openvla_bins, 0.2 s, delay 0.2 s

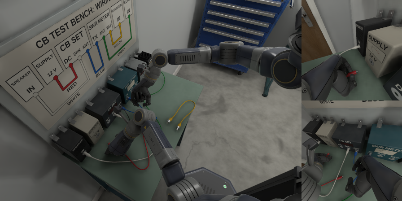R -42 31 793, 10 99 13, -81 1 59, 12, tips 18 28 106, 17 66 108, 7 44 74, -10 40 66, -21 39 60. L -178 207 779, -42 34 84, 48 -70 53, 0, tips 18 -36 106, 19 -56 108, 7 -44 65, -9 -41 57, -21 -40 52. Base. Camera 1602, -1 -60 -80

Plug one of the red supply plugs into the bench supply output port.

128 128 128 128 128 128 32 128 128 128 128 128 128 128 128 128 128 128 128 128 128 128 128 122 120 128 128 128 0 127 134 132 127 123 133 128 128 127 128 128 127 128 128 127 128 128 128
